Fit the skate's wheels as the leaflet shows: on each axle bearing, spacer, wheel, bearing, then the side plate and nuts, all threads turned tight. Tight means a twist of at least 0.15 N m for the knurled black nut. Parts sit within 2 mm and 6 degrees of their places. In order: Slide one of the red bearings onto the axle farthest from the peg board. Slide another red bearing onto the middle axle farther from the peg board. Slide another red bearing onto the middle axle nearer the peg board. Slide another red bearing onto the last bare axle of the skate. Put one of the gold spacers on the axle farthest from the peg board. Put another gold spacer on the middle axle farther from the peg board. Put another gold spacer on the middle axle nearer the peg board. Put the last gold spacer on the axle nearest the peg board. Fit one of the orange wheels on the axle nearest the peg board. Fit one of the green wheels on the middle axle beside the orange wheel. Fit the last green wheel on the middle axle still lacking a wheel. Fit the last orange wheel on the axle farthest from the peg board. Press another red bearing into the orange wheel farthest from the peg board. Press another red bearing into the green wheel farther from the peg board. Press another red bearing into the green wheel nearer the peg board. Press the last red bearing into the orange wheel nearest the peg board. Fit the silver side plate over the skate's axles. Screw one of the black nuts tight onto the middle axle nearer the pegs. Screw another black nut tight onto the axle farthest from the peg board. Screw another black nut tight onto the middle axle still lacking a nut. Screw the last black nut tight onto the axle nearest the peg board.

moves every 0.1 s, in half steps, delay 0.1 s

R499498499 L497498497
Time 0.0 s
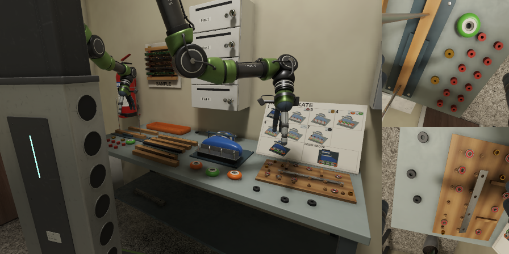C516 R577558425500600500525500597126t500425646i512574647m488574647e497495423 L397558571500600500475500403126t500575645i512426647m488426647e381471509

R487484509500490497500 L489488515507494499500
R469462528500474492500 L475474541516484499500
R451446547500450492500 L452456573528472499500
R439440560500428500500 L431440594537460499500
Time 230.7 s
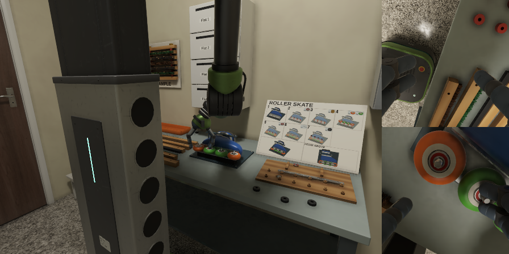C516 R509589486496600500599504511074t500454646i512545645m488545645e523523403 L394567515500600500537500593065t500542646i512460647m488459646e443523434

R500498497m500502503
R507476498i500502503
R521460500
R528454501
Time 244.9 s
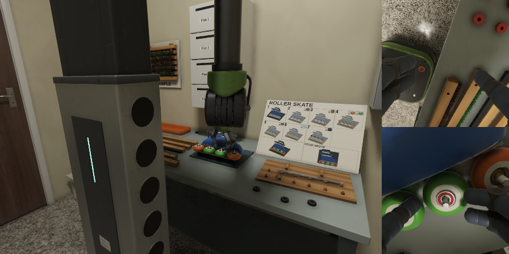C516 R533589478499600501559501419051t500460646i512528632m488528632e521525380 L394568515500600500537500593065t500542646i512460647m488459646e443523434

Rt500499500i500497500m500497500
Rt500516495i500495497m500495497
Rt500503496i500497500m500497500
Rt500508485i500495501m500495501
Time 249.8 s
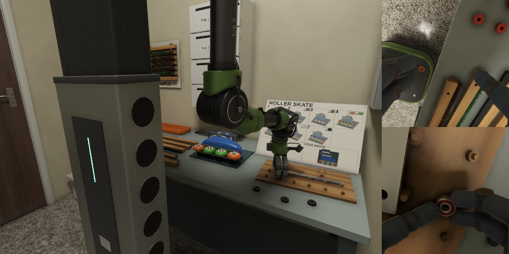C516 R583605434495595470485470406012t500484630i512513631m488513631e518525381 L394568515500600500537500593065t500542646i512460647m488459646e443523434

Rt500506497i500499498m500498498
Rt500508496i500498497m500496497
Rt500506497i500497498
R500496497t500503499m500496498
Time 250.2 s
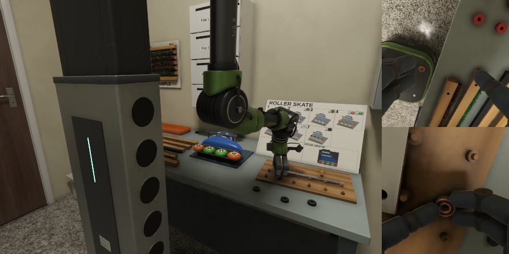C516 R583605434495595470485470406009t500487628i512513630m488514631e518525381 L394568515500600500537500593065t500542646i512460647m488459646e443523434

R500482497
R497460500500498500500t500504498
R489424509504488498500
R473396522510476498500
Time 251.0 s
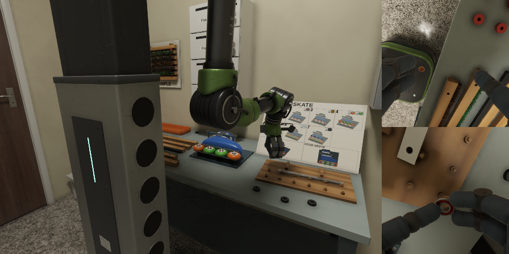C516 R576585441502597478504478403009t500487628i512513630m488513631e514524376 L394568515500600500537500593065t500542646i512460647m488459646e443523434

R381474606526434509500
R384494606525436511500m500494497
R397514594519450511500
R419526573513466509500
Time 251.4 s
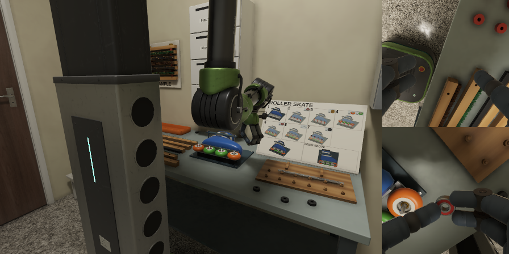C516 R557578458504600493542492409009t500487628i512513630m488513631e516524374 L394568515500600500537500593065t500542646i512460647m488459646e443523434

R450526544508482506500
R476514522
hold
R497500500t500504498i500497499m500496498
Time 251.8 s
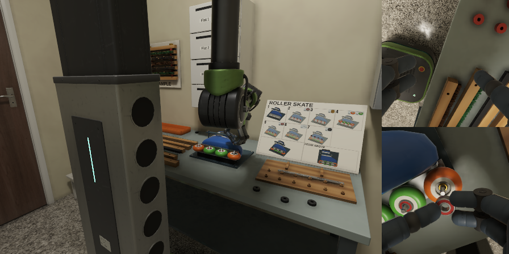C516 R547582468501600499555499417009t500487628i512513630m488513631e519524376 L394568515500600500537500593065t500542646i512460647m488459646e443523434

hold
R498502499502500501500
R500510497509500505500
R498520496513500509500
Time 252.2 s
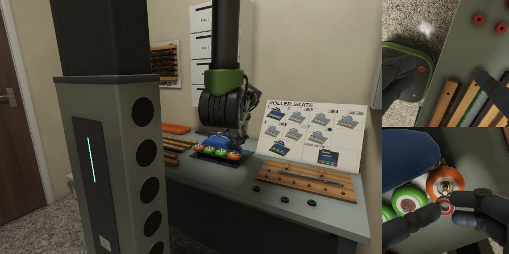C516 R546582469500600500556500417009t500487628i512513630m488513631e518524376 L394568515500600500537500593065t500542646i512460647m488459646e443523434

R498528496517500511500
R498530496518500510500
R500528497
R500524497
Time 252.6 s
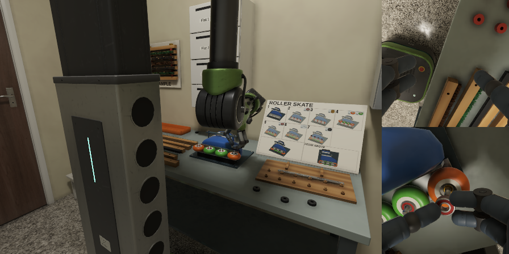C516 R546586469495600508555510417009t500487628i512513630m488513631e517524374 L394568515500600500537500593065t500542646i512460647m488459646e443523434

R498518499
R498514499
hold
Rt500505497i500496498
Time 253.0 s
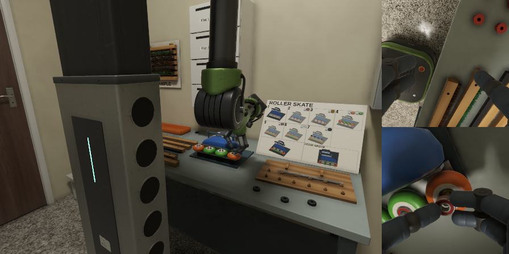C516 R546589469494599511555513418009t500487628i512513630m488513631e516524374 L394568515500600500537500593065t500542646i512460647m488459646e443523434

Rt500506497m500495498
Ri500495498
Rt500507496
Rt500505497i500496498m500496498
R498502499t500502499i500499499m500499499
R498500499t500499500i500501500m500501500
R498498499t500498500i500502500m500502500
R498492499496500499500t500496500i500503500m500503500
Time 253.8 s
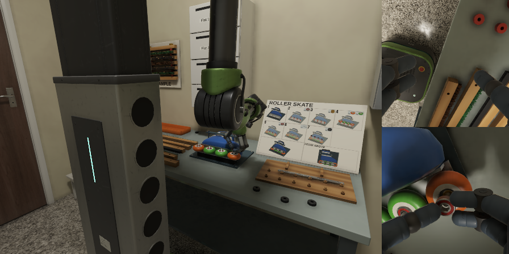C516 R546590469494599511555513418010t500487628i512513630m488514630e516524374 L394568515500600500537500593065t500542646i512460647m488459646e443523434

R495476503479498488500
R494462508463500476500i500502500m500502500
R492464509465500476500t500499501
Rt500499501
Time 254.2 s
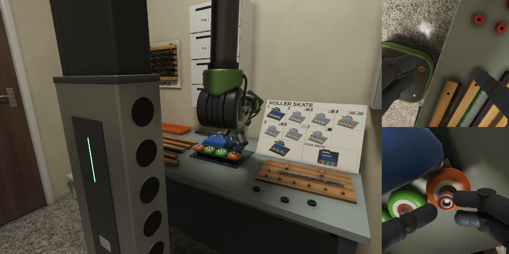C516 R545587469499600501556502417016t500483628i512516630m488516630e518524376 L394567515500600500537500593065t500542646i512460647m488459646e443523434

Ri500501500
hold
hold
hold
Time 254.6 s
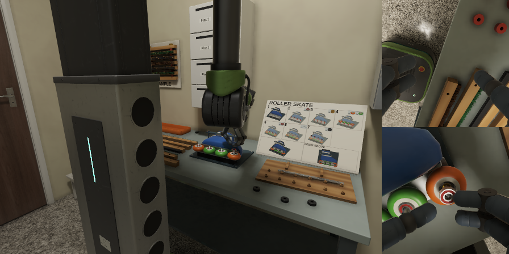C516 R545584470506600492556490417017t500483629i512517630m488517631e520525379 L394568515500600500537500593065t500542646i512460647m488459646e443523434

Rt500497508i500490503m500490503
Rt500511506
Rt500511506i500490503m500490503
Rt500511505i500489502m500489502
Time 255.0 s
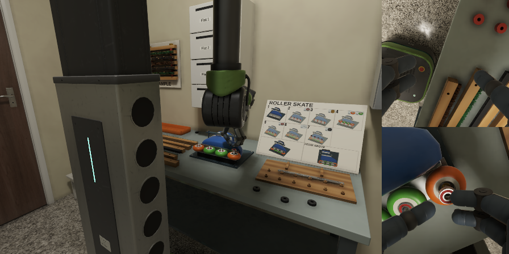C516 R545584469505600492556491417007t500486635i512510633m488510634e520525379 L394568515500600500537500593065t500542646i512460647m488459646e443523434

Rt500508506i500489502m500489502
Rt500502506i500492502m500492502
Rt500498506i500497504m500498504
Ri500501505m500501505
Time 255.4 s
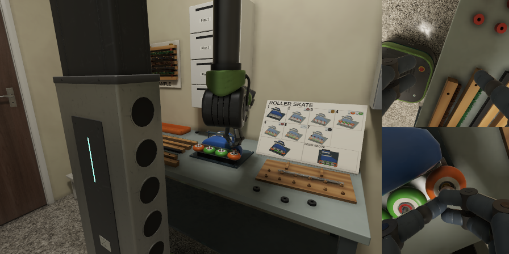C516 R545584469505600492556491417000t500492642i512501637m488501638e520525379 L394568515500600500537500593065t500542646i512460647m488459646e443523434

Ri500503505m500503505
Ri500505506m500505506
Ri500505505m500505505
hold
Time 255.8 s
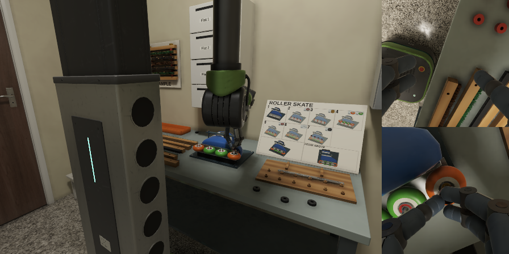C516 R545584469505600492556491417000t500491645i512505644m488505644e520525379 L394568515500600500537500593065t500542646i512460647m488459646e443523434

Ri500502502
R501500498
R501506498
R501512498
R500518497
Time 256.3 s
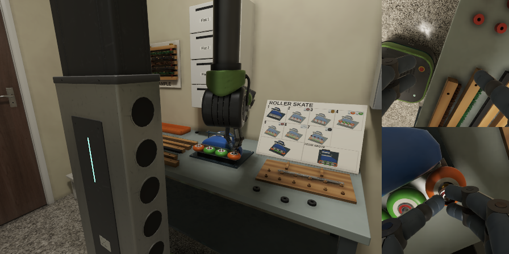C516 R545584469506600492555491417000t500491645i512508646m488508646e520525379 L394568515500600500537500593065t500542646i512460647m488459646e443523434

R498524496
R497526497
R497530497t500500501i500499500
R498532496503500505500t500499502i500498500
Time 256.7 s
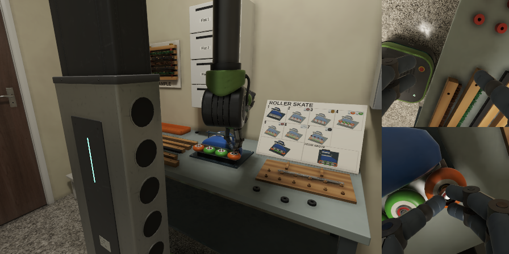C516 R545586469506600493555491417000t500492645i512509647m488509646e520525379 L394567515500600500537500593065t500542646i512460647m488459646e443523434

R500538494508500509500t500498503i500496500m500497501
R501540493512500510500t500497503i500495500m500496501
R501536493512500510500
R500534494511500509500
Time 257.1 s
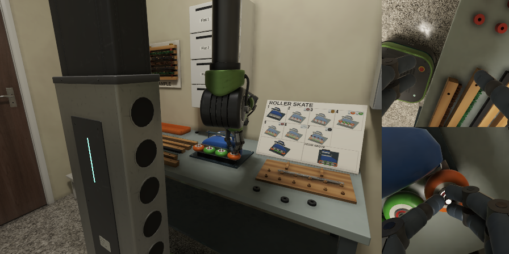C516 R545589469502600497556497417001t500490647i512508647m488508647e520525378 L394568515500600500537500593065t500542646i512460647m488459646e443523434

R498534496509500508500t500501498i500501500m500500499
R498536496t500501496i500501500m500501499
Rt500502494m500502499
Ri500502501m500502501
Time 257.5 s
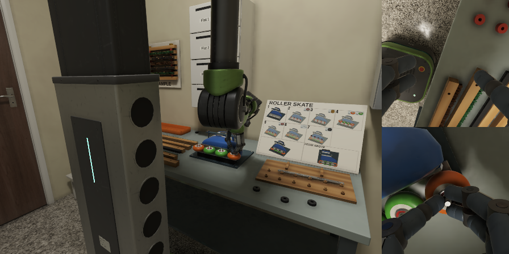C516 R546590469499600503556503417000t500490644i512507644m488507644e518524376 L394568515500600500537500593065t500542646i512460647m488459646e443523434

Rt500502498i500504504m500504504
Rt500503501i500502504m500501504
R496524499t500489505i500501496m500501496
R496514499497500500500t500474502i500489483m500489483
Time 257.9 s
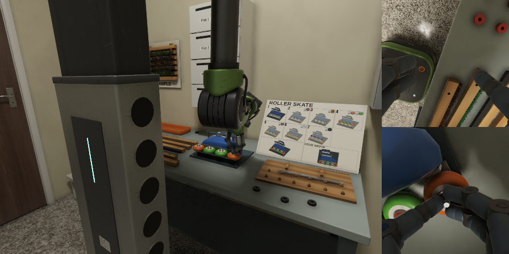C516 R546590469499600503555503417000t500490644i512506644m488506644e518524376 L394567515500600500537500593065t500542646i512460647m488459646e443523434

R496500499t500486499i500483478m500483478
R497482497496500499500t500499496i500488480m500487480
R500472500496500499500t500514492i500503492m500503492
R500472500t500515492i500509500m500509500
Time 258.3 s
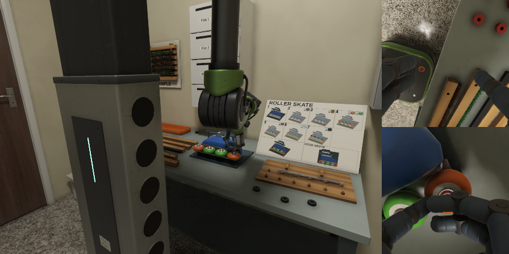C516 R545588469499600501555501417000t500486640i512492621m488492621e518525376 L394568515500600500537500593065t500542646i512460647m488459646e442523434

R498484499t500488502i500514510m500514510
Rt500495494i500516509m500516509
Rt500492493i500517507m500517507
Ri500512502
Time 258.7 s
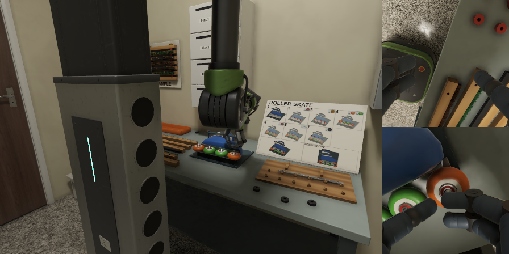C516 R545586469499600500555500417009t500484634i512510630m488510630e519524376 L394567515500600500537500593065t500542646i512460647m488459646e442523434

hold
Ri500503500m500503500
R504498495t500497499i500504500m500504499
R523490485498504499500t500493500i500508500m500508500
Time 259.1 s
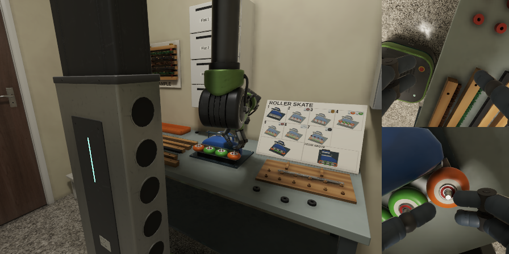C516 R545586469499600500555500417018t500482630i512516631m488517631e519524376 L394568515500600500537500593065t500542646i512460647m488459646e443523434

R550482472497512497500t500493500
R586476455494530495500
R613476441490548494500
R628480433485564493500
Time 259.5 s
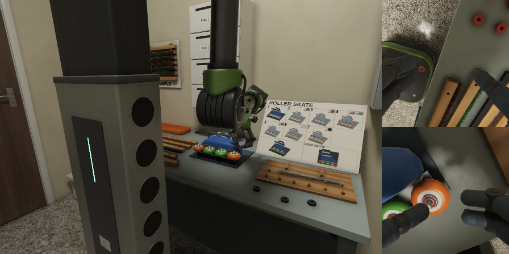C516 R555583464501600498547498412032t500475630i512524631m488524631e518524376 L394568515500600500537500593065t500542646i512460647m488459646e443523434

R635486428481570492500
R637494428480574493500
R639500429478574495500
R639508429480574496500
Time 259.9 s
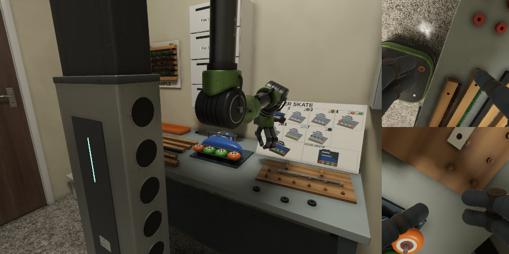C516 R577581452501599487508487401033t500474630i512524631m488524631e518525379 L394568515500600500537500593065t500542646i512460647m488459646e443523434

R639516429480572499500
R636528429480572502500
R631538433482568503500
R609546443486552501500
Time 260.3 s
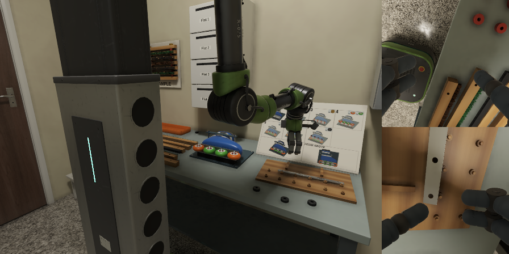C516 R600585440492597477467476409033t500474630i512524631m488524631e526525387 L394568515500600500537500593065t500542646i512460647m488459646e443523434

R582548456492532501500
R548536475496514499500
hold
hold
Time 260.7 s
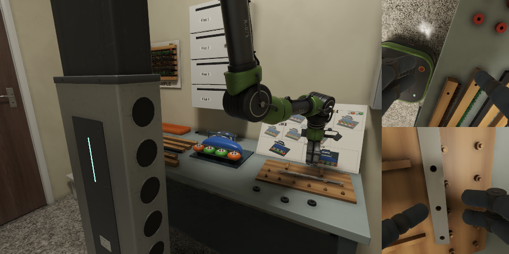C516 R614592433486596474451471418033t500474630i512524631m488524631e537523392 L394567515500600500537500593065t500542646i512460647m488459646e443523434

hold
hold
hold
R498522499500502500500
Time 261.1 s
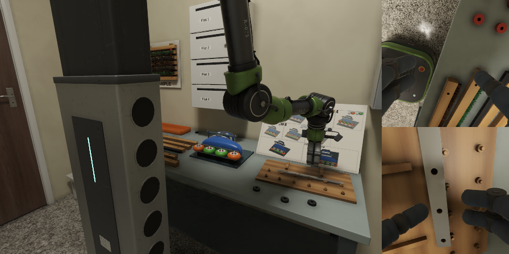C516 R614592433487596474450471418033t500474630i512524631m488524631e537523392 L394568515500600500537500593065t500542646i512460647m488459646e443523434

R496544499500502503500
R494560498
R496558499
R497546497
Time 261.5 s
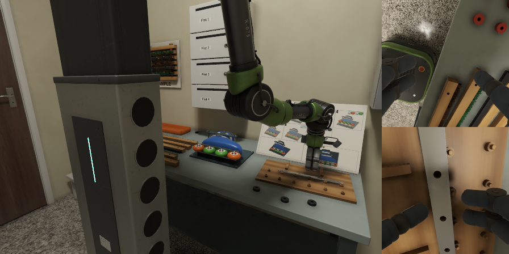C516 R613599433485595474450470419033t500474630i512524631m488524631e538523393 L394568515500600500537500593065t500542646i512460647m488459646e443523434

R498532499
R498516499
hold
hold
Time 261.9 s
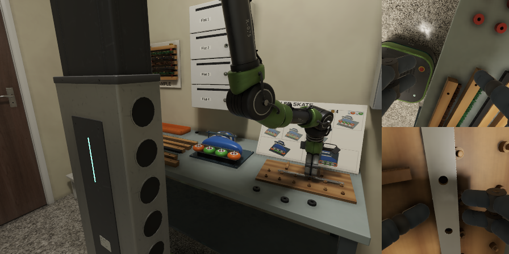C516 R614604433486596474450471418032t500476629i512524631m488524631e540523393 L394568515500600500537500593065t500542646i512460647m488459646e443523434

hold
Rt500504501i500495500m500494500
hold
Rt500504501i500495500
R498502496t500505501i500495500m500494500
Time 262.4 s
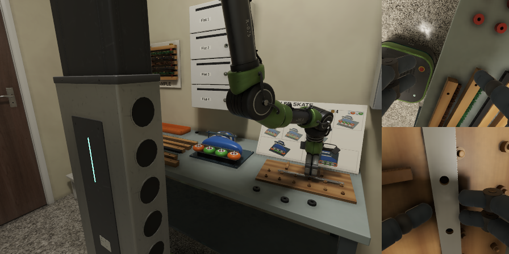C516 R614605433486596475450471418024t500479629i512520631m488520631e540523393 L394568515500600500537500593065t500542646i512460647m488459646e443523434

Rt500505500i500495500m500499499
Rt500505500i500495500
Rt500499500i500495500
Rt500499500i500495500m500501500
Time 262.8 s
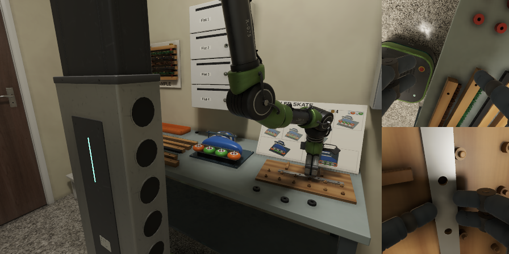C516 R614605433485596474450471418015t500484629i512514631m488518630e540523393 L394568515500600500537500593065t500542646i512460647m488459646e443523434

Ri500495500
Ri500495500
Ri500495500
Ri500495500
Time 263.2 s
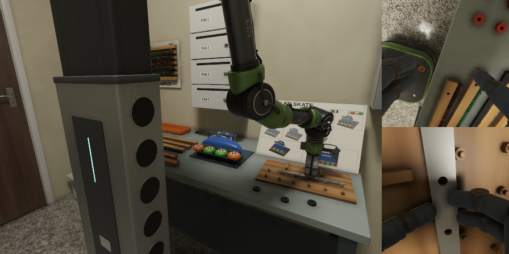C516 R613605433485596474450471419014t500483629i512509631m488518630e540523393 L394568515500600500537500593065t500542646i512460647m488459646e443523434

Ri500500499
Rt500503498i500499498m500498499
hold
Rm500497499
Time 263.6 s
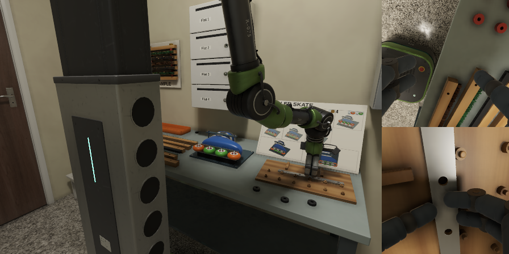C516 R613605433485596474450470419011t500484628i512507629m488517630e540523393 L394568515500600500537500593065t500542646i512460647m488459646e443523434

Rt500502500i500499500
Rt500502500i500498500
R498494499t500503499m500498499
R498486499t500504498i500497499m500497499
R498474499t500505498
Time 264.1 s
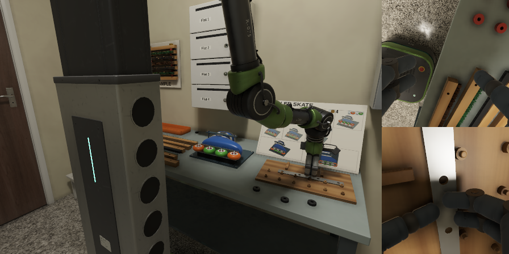C516 R614605433485596474450471418007t500486628i512505629m488515629e540523393 L394568515500600500537500593065t500542646i512460647m488459646e443523434

R497464497i500498499m500497500
R496456499500494500500t500502500i500499500m500499500
R492450501500484500500t500500501m500500501
R484450507500472500500t500500501i500499501m500499501
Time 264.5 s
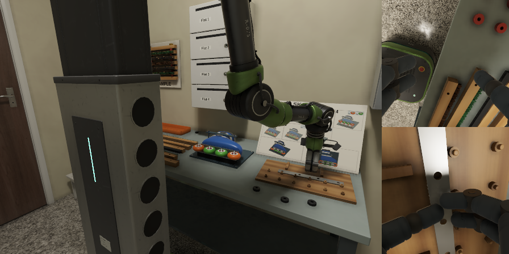C516 R613599433486596474451471418001t500490626i512503628m488512629e538523392 L394567515500600500537500593065t500542646i512460647m488459646e443523434

R474452512503462500500t500502503i500501502m500497502
R469456515503452500500
R466464513503444500500t500503502m500496501
R464470514503432500500t500504500m500495500
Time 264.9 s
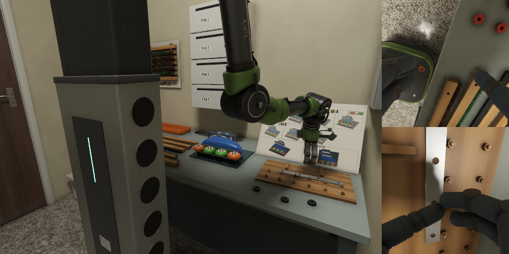C516 R609591435493596473471472408000t500491629i512504630m488510631e534524391 L394568515500600500537500593065t500542646i512460647m488459646e443523434

R460474516504422498500m500495500
R457476516506414500500t500502499i500499500m500499499
R456478518507410498500t500504497i500496498m500498498
R455480516507406495500t500507495i500494497m500496497
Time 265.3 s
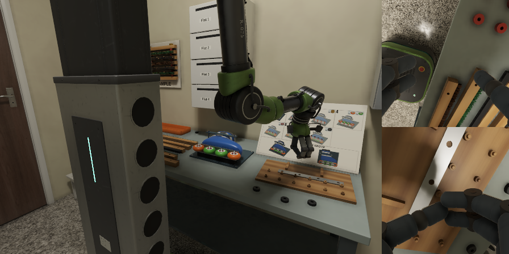C516 R604587438504596474509473404000t500494629i512504630m488506631e530524389 L394568515500600500537500593065t500542646i512460647m488459646e443523434

R455482516508404491500
R455484516509404487500t500502499i500498499m500499500
R455486516510406485500t500500501i500499500m500501501
R455488516510406482500i500499500
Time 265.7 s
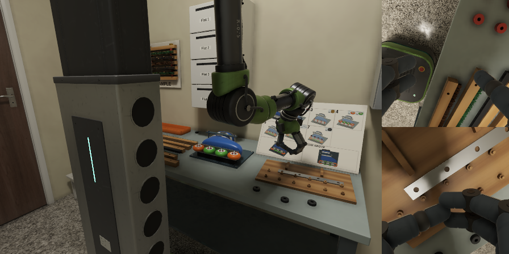C516 R596583441523596487562475426000t500496628i512503630m488505629e523525384 L394568515500600500537500593065t500542646i512460647m488459646e443523434

R455488516508408478500i500499500
R455488516507408477500
R453490515505406475500i500499499
R455492516501406477500
